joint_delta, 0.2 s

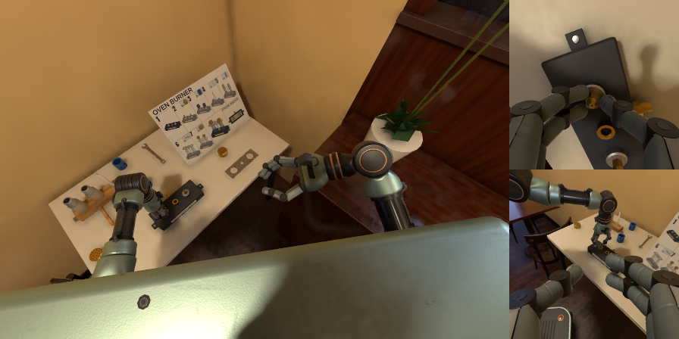R joints -14 21 136 78 -84 29, 334 -73 401, 11 88 -46, 99 -7 11, 24, tips 0 -21 145, 12 20 146, -12 20 146. L joints 3 11 80 12 -83 -165, 429 318 67, 0 0 -100, 96 29 0, 12, tips 0 15 144, 12 -14 145, -12 -14 145. Torso joints 930. Base. Head -8 61. Camera 117 -9 874, 48 -7 -88, -15 -99 0

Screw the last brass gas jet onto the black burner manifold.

R500500500500500500499t500500500i500500500m500500500 L498503516502488503501t500500500i500500500m500499500 B500500500
